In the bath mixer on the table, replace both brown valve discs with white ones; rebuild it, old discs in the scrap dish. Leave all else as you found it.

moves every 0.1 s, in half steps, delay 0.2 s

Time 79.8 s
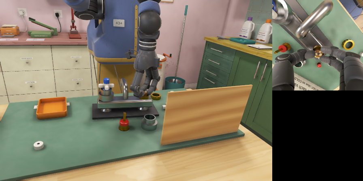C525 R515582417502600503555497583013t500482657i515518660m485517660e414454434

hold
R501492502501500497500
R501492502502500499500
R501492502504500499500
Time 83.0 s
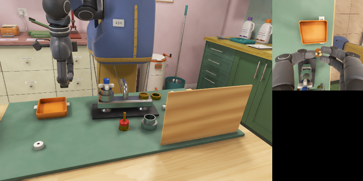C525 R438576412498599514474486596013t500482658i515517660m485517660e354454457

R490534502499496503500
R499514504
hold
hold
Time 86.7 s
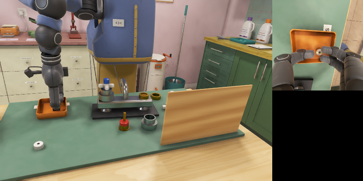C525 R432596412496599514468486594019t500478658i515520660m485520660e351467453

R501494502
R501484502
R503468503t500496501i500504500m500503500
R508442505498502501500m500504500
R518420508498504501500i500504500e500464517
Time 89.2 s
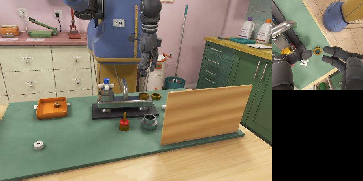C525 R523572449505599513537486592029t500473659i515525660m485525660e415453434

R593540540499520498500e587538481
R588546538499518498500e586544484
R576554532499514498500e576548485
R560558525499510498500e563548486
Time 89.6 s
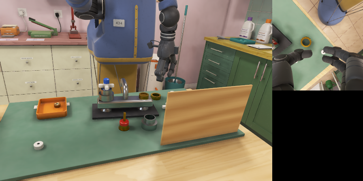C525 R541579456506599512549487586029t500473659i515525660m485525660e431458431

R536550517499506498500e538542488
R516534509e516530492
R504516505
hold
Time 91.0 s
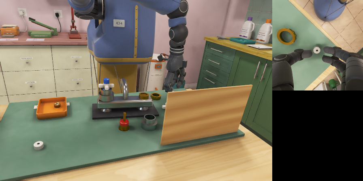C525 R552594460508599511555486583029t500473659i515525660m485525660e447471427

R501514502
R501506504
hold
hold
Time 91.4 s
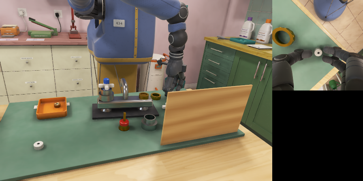C525 R552598460508599511555486583029t500473659i515525660m485525660e447473427

Rt500505500i500496500m500495500
Rt500506500i500495500
Ri500495500m500495500
Rt500503500i500495500m500495500
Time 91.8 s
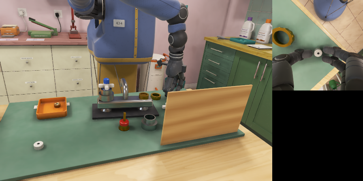C525 R552599460508599511555486583025t500476659i515524660m485523660e447473427

Rt500502500i500495500m500495500
Rt500503500i500495500m500495500
Rt500504500i500495500m500495500
Rt500499500i500498500m500499500
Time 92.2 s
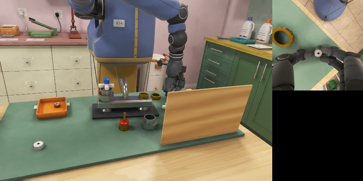C525 R552599460508599511555486583014t500480659i515517660m485517660e447473427

Rt500502498i500497498m500497498
Rt500506495i500495496m500494496
R503496501t500510494i500493495m500492495
R501486502i500493496
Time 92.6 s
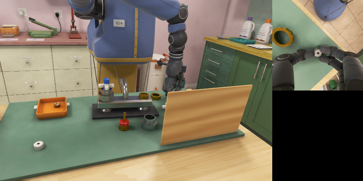C525 R552599460508599511555486583012t500480659i515516660m485515660e447473427

R500474500
R494464494e482476504
R483458483e470472505
R465454462e448472504
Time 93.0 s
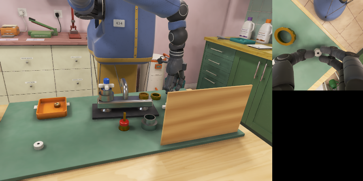C525 R552595459508599511555486583012t500481658i515516660m485515660e446472427

R449454442e429472504
R439456433
R438460429
R437466427t500505499i500494499m500495499
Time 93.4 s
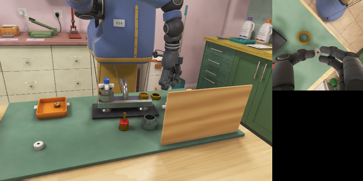C525 R541585448508599511555486583002t500487655i515512658m485510657e432464429

R437468425t500503500e431482510
R446476441t500499505i500499504m500500504e448486508
R473488474t500500505i500500504e476494504
Rt500501503i500500502
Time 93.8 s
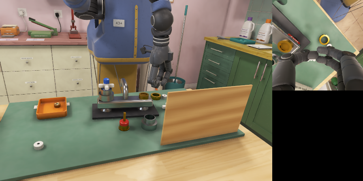C525 R528579433508599512555486583000t500491655i515507658m485506657e417460430

R505498502t500502499i500498499m500498499
Rt500506496i500494497m500494497
Rt500508495i500492496m500492496
hold
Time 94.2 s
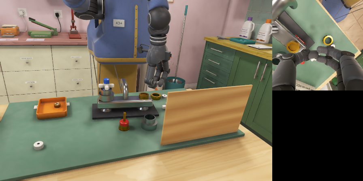C525 R528578432508599511555486583000t500492658i515506660m485506659e417460431

R505502509500496500500t500503497i500498498m500498498
R515510518500492500500t500492501i500509500m500509500
R528524537500474500500t500483502i500518501m500518501
R540538551500454500500t500481504i500518502m500518502
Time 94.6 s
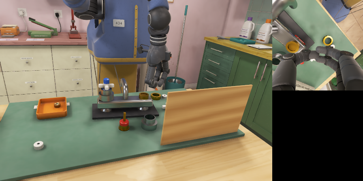C525 R528579433508599512553486584000t500493656i515505658m485505658e417460431

R545544560501442502500t500488502i500513502m500513502e583508495
R548544561500440500500t500495500e585504499
R540536551500454500500i500503500
R526524537500474500500
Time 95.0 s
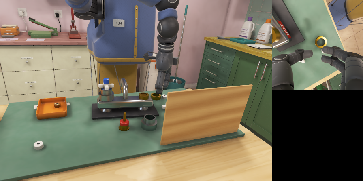C525 R537589445502599514517486598027t500474659i515524660m485524660e434461430

R512512521499488498500
hold
R501498504500500500500
hold
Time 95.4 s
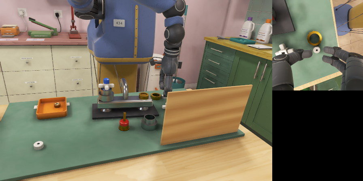C525 R541592449501599514504486599029t500473659i515525660m485525660e440462430

hold
hold
R501498502
hold
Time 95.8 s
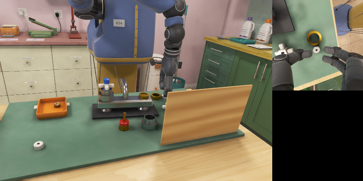C525 R541592449501599514504486599029t500473659i515525660m485525660e441462430

hold
R500510500
R501524497
R502530499
R503524501t500506500i500496500m500496500
R501512504i500495500m500495500
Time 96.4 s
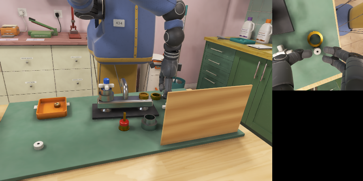C525 R541597449500599514504486599029t500473659i515525660m485525660e442465429

Rt500505500i500495500m500495500
Rt500503500i500495500m500495500
R501498502t500502500i500495500m500495500
Rt500503500i500495500m500495500
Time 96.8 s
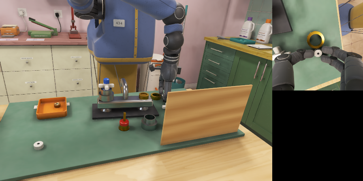C525 R541599449501599514504486599018t500479659i515520660m485520660e442467428

Rt500503500i500495500m500495500
Rt500499500i500499500m500499500
Rt500503498i500497498m500497498
Rt500507495i500494496m500494496
R503496501t500510494i500493495m500492495
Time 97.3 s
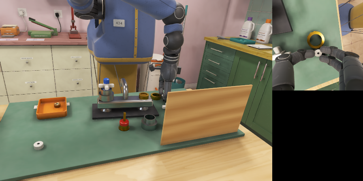C525 R541598449501599514504486599013t500481659i515516661m485516661e442467428

R503486501
R501472502t500509495i500492496
R498458501
R494448496500504500500e483470511
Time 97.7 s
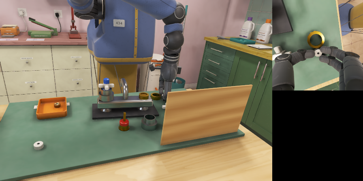C525 R541597449501599514504486599012t500481659i515516660m485515660e441465429

R480446475500514500500e461470510
R463446456500524500500
R448452440500534500500
R440456430500538500500
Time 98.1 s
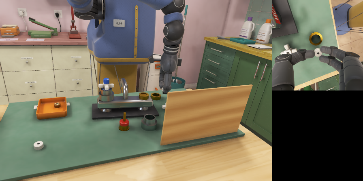C525 R539588446501599514509486599012t500481659i515516660m485515660e437460430

R439462426501540502500
R439468426501540502500e428496507
R443478431498536501500
R448486438498530501500
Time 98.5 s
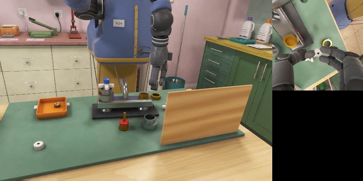C525 R527579432505599513535486593012t500481659i515516660m485515660e419458431

R462498459499520503500
R478504476
R495504491498502501500
hold
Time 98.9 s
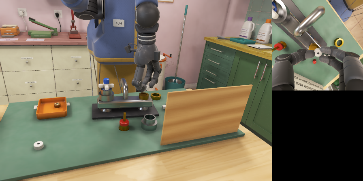C525 R516576419508599512554486583012t500481659i515516660m485515660e407459432

hold
hold
hold
R501498502
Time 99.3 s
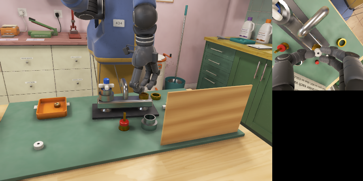C525 R515577417508599511555486582012t500481659i515516660m485515660e406459432

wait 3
R503504501
R503512501
R501514502
R501512502
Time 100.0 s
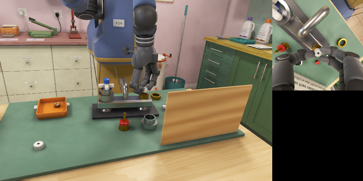C525 R515578417508599511555486583012t500481659i515516660m485515660e406460432

R501510504
R501508504
hold
R501500502
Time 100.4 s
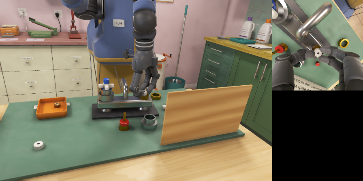C525 R515581417508599511555486583012t500481659i515516660m485515660e406462431

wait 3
Rt500504498i500496498m500496498
Rt500500499i500499500m500499500
Rt500498500i500502500m500502500
Rt500497500i500503500m500503500
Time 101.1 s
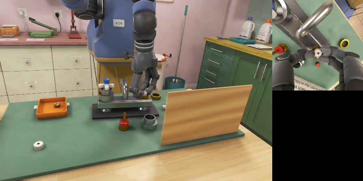C525 R514581417508599511555486583012t500481659i515516660m485515660e406462431

Rt500496500i500505500m500505500
Rt500494500i500508500m500509500
Ri500506500m500507500
hold
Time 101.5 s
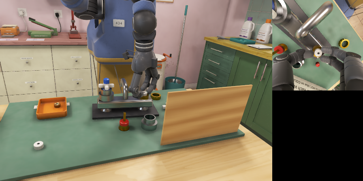C525 R514581417508599511555486582022t500476658i515521660m485521660e406462431

hold
hold
R503492503
R503486503497500503500
R501476504493500505500e516474509
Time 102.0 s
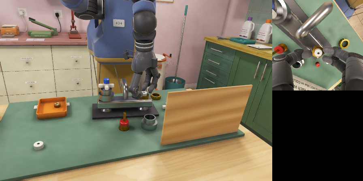C525 R514581417508599511555486582029t500473658i515525660m485525661e406462431

R502466506488500509500
R502462506486500509500
R504470505490500508500
R501482502495500504500
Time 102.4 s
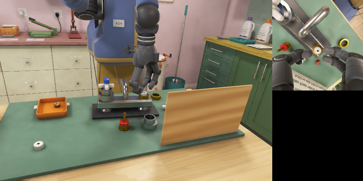C525 R515575417503600504555495583029t500473658i515525660m485525661e410455434

R500492500
hold
hold
hold
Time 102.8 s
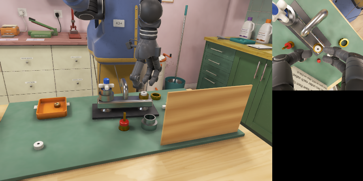C525 R514573417501600502555498583029t500473658i515525660m485525661e411453435

hold
hold
Rt500493508i500508507m500508507
Rt500474518i500528517m500528517
Rt500456519i500550518m500550518
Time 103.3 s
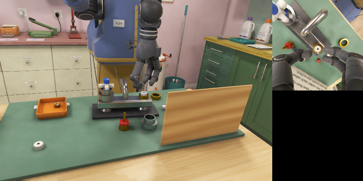C525 R515573417501600502555498583029t500473658i515525660m485525661e412453435

Rt500448509i500554508m500553508
Rt500462500i500536500m500535500
Rt500479497i500517498m500517498
Ri500505499
